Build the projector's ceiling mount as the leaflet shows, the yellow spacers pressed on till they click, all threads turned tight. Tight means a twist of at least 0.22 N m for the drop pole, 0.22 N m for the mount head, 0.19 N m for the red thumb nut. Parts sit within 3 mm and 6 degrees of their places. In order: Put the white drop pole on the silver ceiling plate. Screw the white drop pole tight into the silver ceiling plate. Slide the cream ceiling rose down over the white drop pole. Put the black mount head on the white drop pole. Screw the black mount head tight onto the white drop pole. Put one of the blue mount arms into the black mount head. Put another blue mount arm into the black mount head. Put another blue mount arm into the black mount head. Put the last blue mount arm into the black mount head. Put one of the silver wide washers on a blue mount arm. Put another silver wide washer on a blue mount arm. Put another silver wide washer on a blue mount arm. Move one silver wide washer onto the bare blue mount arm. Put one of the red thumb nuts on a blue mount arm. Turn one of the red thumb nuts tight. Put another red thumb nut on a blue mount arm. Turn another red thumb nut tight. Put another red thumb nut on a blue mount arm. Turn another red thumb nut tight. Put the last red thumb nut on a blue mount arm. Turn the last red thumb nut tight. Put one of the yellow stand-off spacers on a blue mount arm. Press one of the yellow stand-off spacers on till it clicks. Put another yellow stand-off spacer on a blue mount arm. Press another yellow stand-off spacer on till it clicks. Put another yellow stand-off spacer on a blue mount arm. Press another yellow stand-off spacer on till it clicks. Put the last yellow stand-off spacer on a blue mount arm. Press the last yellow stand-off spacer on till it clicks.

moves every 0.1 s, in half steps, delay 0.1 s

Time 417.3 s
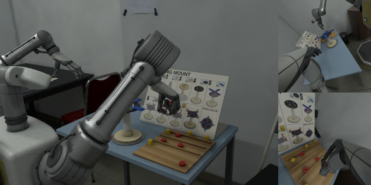C518 R523611522487599503597513480002t518538622i518566624m507548568r489547560e512534439 L398594608500600500407500537104t506535618i525364618m507363618r488362614e315578570

R391456555498414518500t500506498m500501500
R395478555497430514500t500506498
R405496550497446512500t500506498
R431510536499464510500t500506497
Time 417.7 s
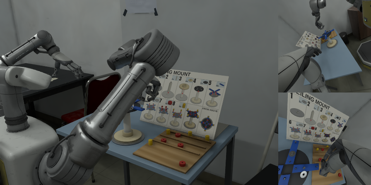C518 R501601533479597490589524538003t518538622i518566624m507549568r489547560e511534441 L398594608500600500407500537104t506535618i525364618m507363618r488362614e315578570

R456516520499480506500t500506497
R479512506t500506498
R492506501t499506498
Rt499506498
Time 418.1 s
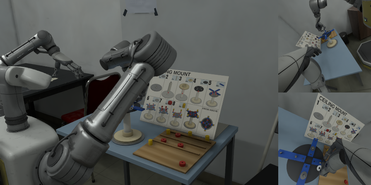C518 R490604538477596485580527553003t518538622i518566624m507549568r489547560e510535447 L398594608500600500407500537104t506535618i525364618m507363618r488362614e315578570

Rt499506498
Rt499506498
Rt499506498
Rt499506498
Rt499506498
Rt499506498
Rt499506498
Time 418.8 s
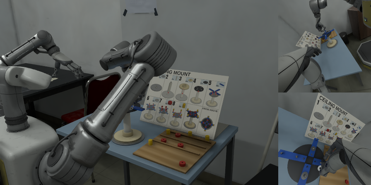C518 R490604539477596485580528553003t518538622i518566624m507549568r489547560e510536447 L398594608500600500407500537104t506535618i525364618m507363618r488362614e315578570

R500498496t499506498
Rt499506498
Rt499506498
R500500496502500500500t499506498e496498502
R500504496t499506498
R498506496502500498500t499506498
R498506496t499506498
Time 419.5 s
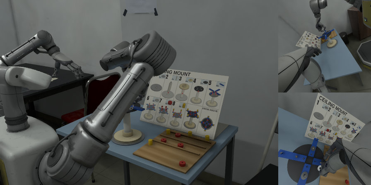C518 R490604538477596486580527553003t518538622i518566624m507549568r489547560e510535446 L398594608500600500407500537104t506535618i525364618m507363618r488362614e315578570

R500504498t499506498
R500502498t499506497
R500502496t499506497
R498502496t499506498
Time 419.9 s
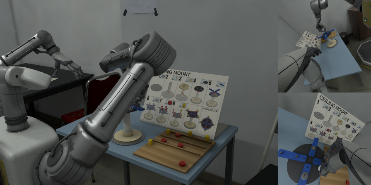C518 R490606539477596486580526553003t518538622i518566624m507549568r489547560e510535446 L398594608500600500407500537104t506535618i525364618m507363618r488362614e315578570

Rt499506498
R498500496t499506498
R497500494502500496500t499506498
R497500494507500493500t499506498
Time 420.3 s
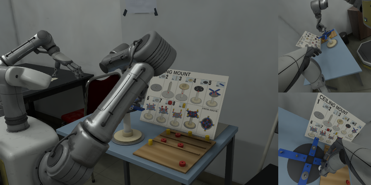C518 R490606538478596486581526553003t518538622i518566624m507549568r489547560e510535446 L398594608500600500407500537104t506535618i525364618m507363618r488362614e315578570

R497500494512500483500t499506498
R496500496516500475500t499506498
R494500495519500472500t499506498
R495502493518500474500t499506498
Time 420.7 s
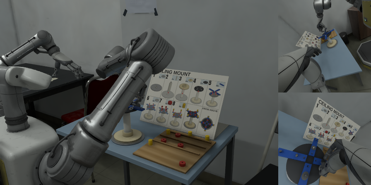C518 R490607538488599493583513555003t518538622i518566624m507549568r489547560e508533445 L398594608500600500407500537104t506535618i525364618m507363618r488362614e315578570

R497504494514500481500t499506498
R498508496507500489500t499506498e490492505
R500508496t499506498
R498508498t499506498
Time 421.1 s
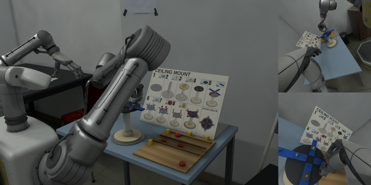C518 R489608538503600503583496555003t518538622i518566624m507549568r489547560e505531445 L398594608500600500407500537104t506535618i525364618m507363618r488362614e315578570

R500508498t499506498
R500508498t499506498
R500504496502500500500t499506498
Rt499506498
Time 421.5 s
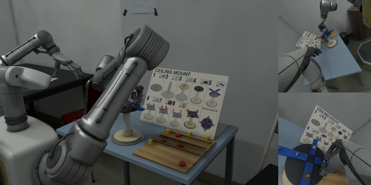C518 R489610538503600503583496555003t518538622i518566624m507549568r489547560e505531445 L398594608500600500407500537104t506535618i525364618m507363618r488362614e315578570

Rt499506498
Rt499506498
Rt499505498i501495498
R500496498t500502499i501498499
Rt500499500i500501500
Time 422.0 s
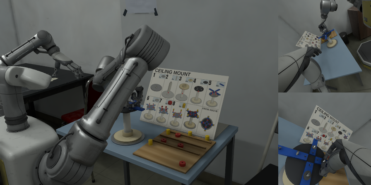C518 R489610538503600504583495555003t518538622i518566624m507549568r489547560e505531445 L398594608500600500407500537104t506535618i525364618m507363618r488362614e315578570

hold
Rt500498500
Rt499495500i499504500m500499505r500498504
Rt499495500i499503500m500499506r500497507
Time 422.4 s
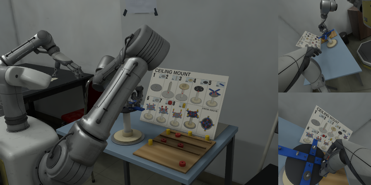C518 R489610538503600504583495555005t517537622i518567624m507549568r489547560e505531445 L398594608500600500407500537104t506535618i525364618m507363618r488362614e315578570

Ri500502500m500500506r500497507
Rm500500506r500499506
Rm500499506r500500504
hold
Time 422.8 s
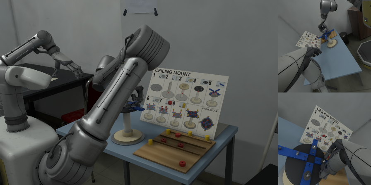C518 R489610538503600504583495555010t517532622i518570624m507548575r489543569e505531445 L398594608500600500407500537104t506535618i525364618m507363618r488362614e315578570

R500496496
R500484496m500500501
R500470498
R500464498
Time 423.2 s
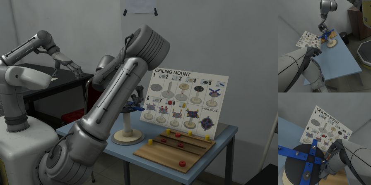C518 R489608538503600504583495555010t517532622i518570624m507547580r489543571e505530444 L398594608500600500407500537104t506535618i525364618m507363618r488362614e315578570

R498468496
R500478496
hold
hold
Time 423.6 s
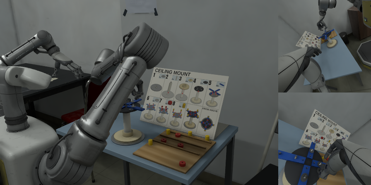C518 R489602538503600504583495555010t517532622i518570624m507547580r489543571e504529443 L398594608500600500407500537104t506535618i525364618m507363618r488362614e315578570

hold
hold
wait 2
R500488498500486500500t500499500i500501500
R500478498500470500500
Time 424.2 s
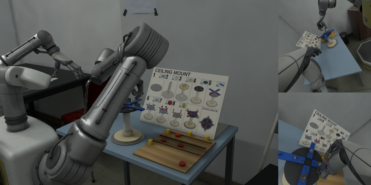C518 R489602538503600504583495556010t517532622i518570624m507547580r489543571e504529443 L398594608500600500407500537104t506535618i525364618m507363618r488362614e315578570

R500470496500448500500e538516459
R501468494500430502500e551526448
R499468490500416502500e559538443
R495476486500410500500e561546447
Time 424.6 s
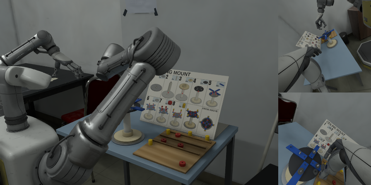C518 R489596538502600504554496584011t517531622i518571624m507547580r489543571e511532434 L398594608500600500407500537104t506535618i525364618m507363618r488362614e315578570

R491490483500406500500e558552459
R490504481500406502500e556558475
R493518485500406502500e554566497
R499526492500406502500e552574521
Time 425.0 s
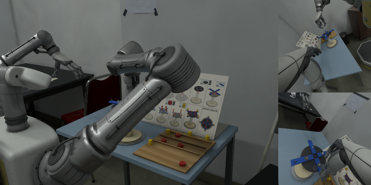C518 R487596535500600503491497600011t517531622i518571624m507547580r489543571e523542425 L398594608500600500407500537104t506535618i525364618m507363618r488362614e315578570

R500532498500412502500e547578540
R500534498500420502500e538574550
R498532498500442500500e526558542
R498526496500468502500
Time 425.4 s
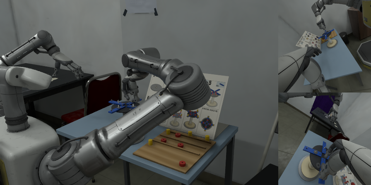C518 R487602535498600503437497577011t517531622i518571624m507547580r489543571e532556431 L398594608500600500407500537104t506535618i525364618m507363618r488362614e315578570

R496516496500486502500
hold
hold
hold
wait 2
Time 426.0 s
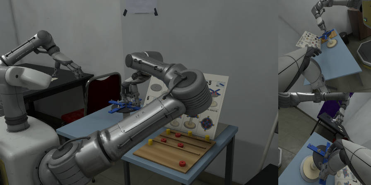C518 R487605534497600502430496571011t517531622i518571624m507547580r489543571e534561434 L398594608500600500407500537104t506535618i525364618m507363618r488362614e315578570

hold
R502514498
R502528498498500498500
R502530496
R500522496
R498512496
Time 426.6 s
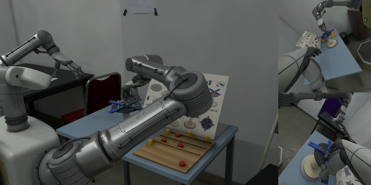C518 R487610534498600501430498571011t517531622i518571624m507547580r489543571e535563434 L398594608500600500407500537104t506535618i525364618m507363618r488362614e315578570

hold
hold
hold
R500500498
Ri499500500
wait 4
R500502498
hold
hold
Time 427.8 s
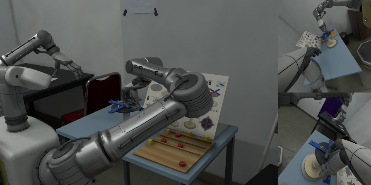C518 R487611535498600502430497571011t517531622i518570623m507547580r489543571e535564434 L398594608500600500407500537104t506535618i525364618m507363618r488362614e315578570

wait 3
Ri499501501
hold
hold
Rt500503500i500498501
Rt501505500i501496501
Ri501496500
Rt501505500i501495500
Rt501505500i500495500
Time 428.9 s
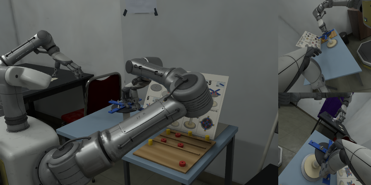C518 R487611535498600502430497571006t517535622i519568624m507547580r489543571e535564435 L398594608500600500407500537104t506535618i525364618m507363618r488362614e315578570

Rt501505500i500495500
Rt500501500i500499500
Rt500503498i500496498m500500499
Rt500506497i501493497m500500496r500500497
Rt500506498
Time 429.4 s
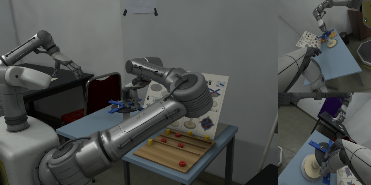C518 R487611535498600502430497571002t518538623i518566624m507547580r489543571e535564435 L398594608500600500407500537104t506535618i525364618m507363618r488362614e315578570

Rt500506498i501494498m500500497r500500497
Rt500506498m500500497r500500497
Rt500506498m500500497r500500497
hold
